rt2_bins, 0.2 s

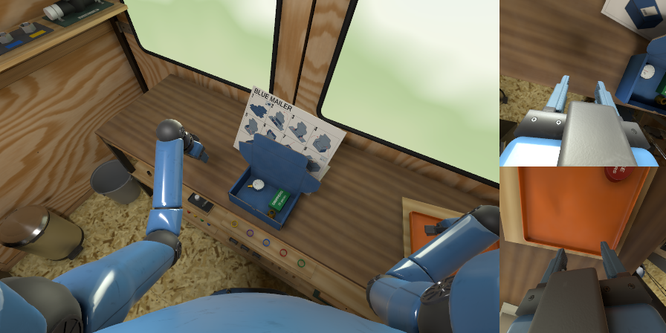R 303 -615 104, 1 -12 -99, -100 -7 0, 65. L 618 195 164, 31 -15 -94, -42 -91 0, 50. Base. Head 0 56. Camera 101 0 860, 56 0 -83, 0 -100 0

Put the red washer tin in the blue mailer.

0 106 90 126 127 127 104 80 128 128 128 128 128 128 119 128 128 128 128 128
